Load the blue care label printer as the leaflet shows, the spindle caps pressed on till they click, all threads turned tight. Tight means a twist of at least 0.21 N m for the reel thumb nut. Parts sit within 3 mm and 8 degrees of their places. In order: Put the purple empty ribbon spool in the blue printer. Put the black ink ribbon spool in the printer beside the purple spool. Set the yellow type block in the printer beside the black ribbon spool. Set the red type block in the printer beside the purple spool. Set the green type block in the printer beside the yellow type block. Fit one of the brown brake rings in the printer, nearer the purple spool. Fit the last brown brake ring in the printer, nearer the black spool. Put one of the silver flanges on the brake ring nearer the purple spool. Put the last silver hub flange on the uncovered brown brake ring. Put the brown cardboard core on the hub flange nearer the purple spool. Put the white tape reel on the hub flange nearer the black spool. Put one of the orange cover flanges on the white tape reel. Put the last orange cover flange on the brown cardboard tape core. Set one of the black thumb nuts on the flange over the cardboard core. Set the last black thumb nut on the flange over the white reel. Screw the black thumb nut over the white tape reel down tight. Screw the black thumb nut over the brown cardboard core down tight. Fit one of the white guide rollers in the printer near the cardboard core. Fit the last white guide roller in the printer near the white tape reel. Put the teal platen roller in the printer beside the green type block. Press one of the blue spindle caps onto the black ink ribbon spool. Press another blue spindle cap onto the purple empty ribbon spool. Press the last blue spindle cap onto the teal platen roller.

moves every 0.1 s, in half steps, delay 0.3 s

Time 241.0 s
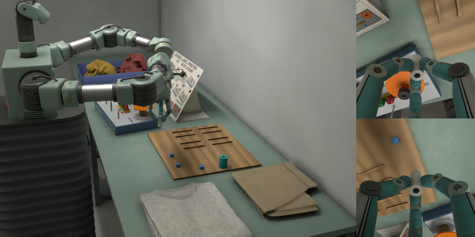C523 R486673653500600499417501556014t500484646i515508646m490506646e475617587 L488673717500600500546500411014t500515646i510494646m485491646e418604743

B494499586
B494500583
B494500578
B495500572
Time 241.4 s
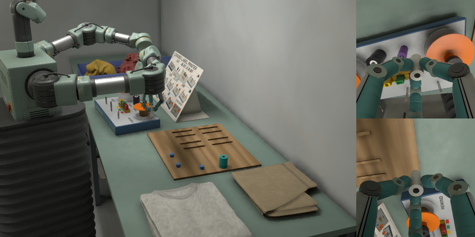C523 R474673685501600499405501532014t500484646i515508646m490506646e480617615 L459673747500600500567500426014t500515646i510494646m485491646e389604753

B496500565
B496500556
B496500546
B497500535
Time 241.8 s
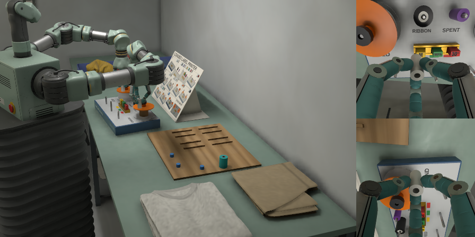C523 R457673708501600499401501511014t500484646i515508646m490506646e478617641 L429673766500600500582500442014t500515646i510494646m485491646e359604756

Rm510496495 B499500523
B500500511
Rt500507497i490493494m508497496
Rt500505498i491494495m506498497 Li490504495
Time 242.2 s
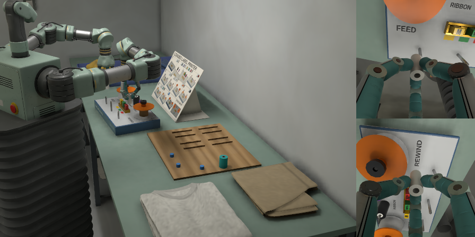C523 R444673721501600500400501498014t500484646i515508646m490506646e475617657 L409673774500600500589500454014t500515646i510494646m485491646e341604755

hold
hold
hold
hold
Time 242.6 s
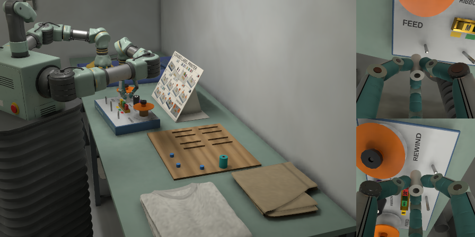C523 R443673723501600500400501496015t500484646i515508646m489506646e474617660 L406673775500600500590500456014t500515646i510494646m485491646e339604755

hold
R469512492499494502500 L505516481498500501500
R440526484498488501500 L511532466496500501500
R424536482497482503500 L513540460493500502500
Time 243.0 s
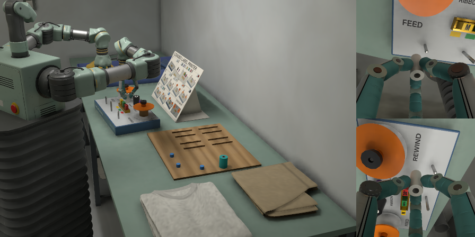C523 R443673722501600500400501496015t500483646i515508646m489506646e474617660 L406672775500600500590500456014t500515646i510494646m485491646e339604755

R434536484498482501500 L510534470
R457526491 L505522481496500501500
R477516494499492502500
R493504496
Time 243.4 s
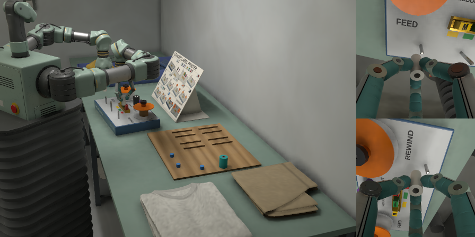C523 R436676721500600499400500491015t500483646i515508646m489506646e473620661 L408676772499600498590500456014t500515646i510494646m485491646e340606755

hold
hold
hold
R499500496502500499500 L499502498
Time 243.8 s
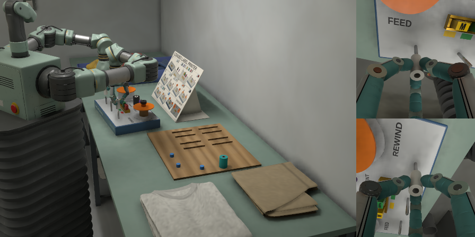C523 R431680720499600498401499485015t500483646i515508646m489506646e471622663 L409679770499600496590500456014t500515646i510494646m485491646e341608755

R500504494 L499506498
R500510494505500497500 L499510498
R499514496502500499500 L499514498
R499516498 L499514498
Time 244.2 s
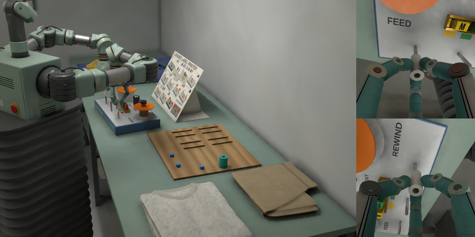C523 R431680720499600498401499485015t500483646i515508646m489506646e472622663 L409680770499600496590500456014t500515646i510494646m485491646e341608755

R501514498 L499514498
Rm506497498 L499510498
R501504498 L499504498
hold
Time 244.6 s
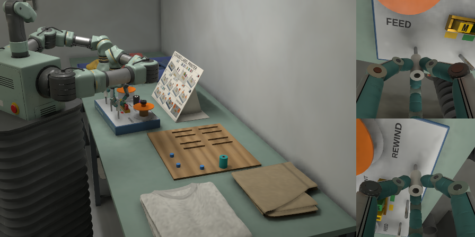C523 R431682719500600500401500485015t500483646i515508646m489506646e472624662 L409682770499600496590500456014t500515646i510494646m485491646e341610755

hold
hold
R499514498 L499514498
R499532498 L499532498i491503496m512509493
R499548498 L499548498
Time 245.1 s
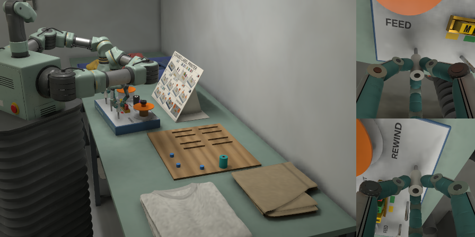C523 R431683720500600500401500485015t500483646i515508646m489506647e472625662 L409683770499600496590500456014t500515646i510494646m485491646e342611755

R499552498 L499552498
R499540498 L499540498
R499526496 L499526498t499494497i495502498m509506495
hold
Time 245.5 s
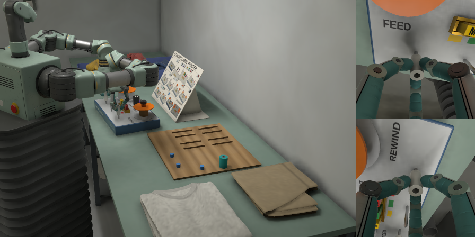C523 R431687719500600500401500485015t500483646i515508646m489506647e472627662 L409687770499600496590500456014t500515646i510493646m484491646e342613755

Lm510506494
R499500498
hold
hold
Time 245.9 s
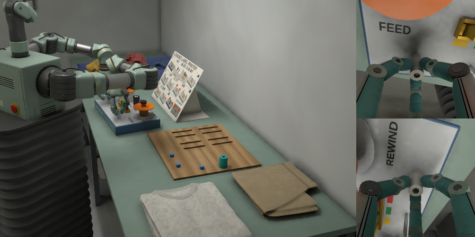C523 R431693719500600500401500485015t500483646i515508646m489506647e472631662 L409693770499600496590500456015t500515646i511493646m484491646e342617756

L499498498
Rt501504498i493496496m505498497 Lt500496498i496502498m507505496
Rt500501499i498499499m502499499 Lt500499499i499501499m503502499
Rt500499500i501500500m499500500 Lt500501500i501500500m499500500
R499490498t500498500i502501500m498501500 L499490498498500499500t500502500i502499500m498499500
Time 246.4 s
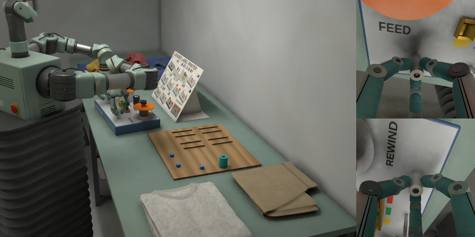C523 R431693719500600500401500485015t500483646i515508646m489506647e472631662 L409693770499600496590500456015t500515646i511493646m485491646e342617755

R499476498t500497500i503501500m497502500 L499478498t500503500i503498500m497498500
R499454498t500496500i503502500m496503500 L499454498t500504500i504497500m497498500
R503434495t500488500i510506500m486508500 L497436497t500511500i513492500m490494500
R528424474t500481501i517510501m481512500 L491434504t500512500i513492500m490494500
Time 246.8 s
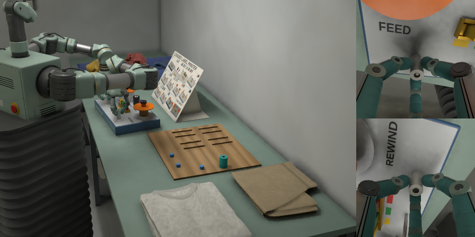C523 R431693719500600500401500485019t500481646i517509646m487507647e472631662 L409693770499600496590499456019t500518646i513493646m483490646e342617756

R558426447i514509500m482510499 L480446511502500499500m493496500
R595442418m489507500 L466464526t500505500
R621460396i504502500m495503500 L455476536
R637478382 L445484543502500501500i501500500
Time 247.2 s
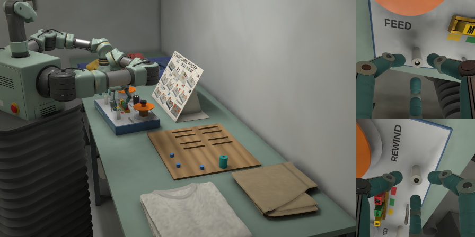C523 R432685719500600500401500485042t500470646i525514646m476513647e473626661 L408685770499600496590499456039t500527646i522487646m475486646e341612755

R645490375 L440490548502500501500
R646502373 L437494549
R644510373 L437498549502500499500
R643514375 L439502550
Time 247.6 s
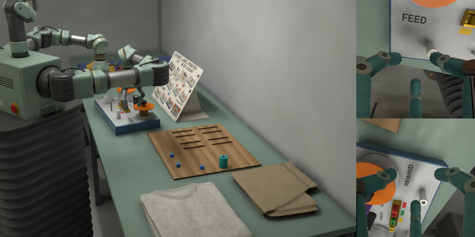C523 R451677703500600500401500485063t500461647i534520647m466520647e484620644 L402681776499600497590499456048t500532646i527484646m472484646e336609757

R643516375 L439506550502500499500
R643516375 L444510545
R643518375 L450514540502500499500
R643518375 L464514528
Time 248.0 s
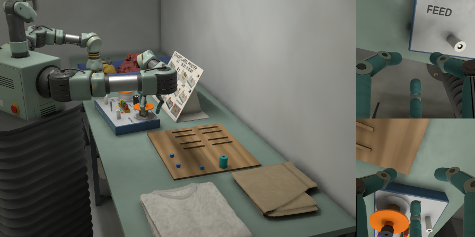C523 R474679684500600500401500485064t500461647i535520647m466520647e491620619 L392681784500600498590499456048t500532646i527484646m472484646e328609758

R643520375 L474514518
R643522375 L485510508502500501500
R643524375
R643524375 L496500501
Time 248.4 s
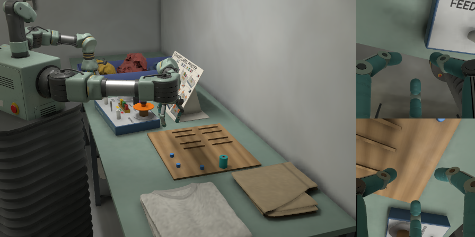C523 R497682665499600500401499485064t500461647i535520647m466520647e492620597 L385683790501600499590499456048t500532646i527484646m472484646e323610759

R643526375
R643528377
R640528378
R630528388
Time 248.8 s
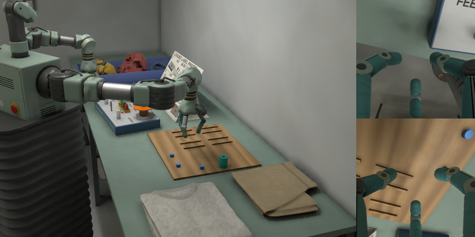C523 R519686646499600500401499485064t500461647i535520647m466520647e490621583 L384684791500600499590500456048t500532646i527484646m472484646e322611759

R611528401
R584524425
R560520448
R533512470
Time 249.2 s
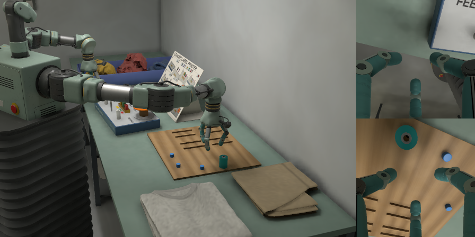C523 R541691628499600500401499485064t500461647i535520647m466520647e489623580 L384684791500600499590500455048t500532646i527484646m472484646e322611759

hold
hold
hold
hold
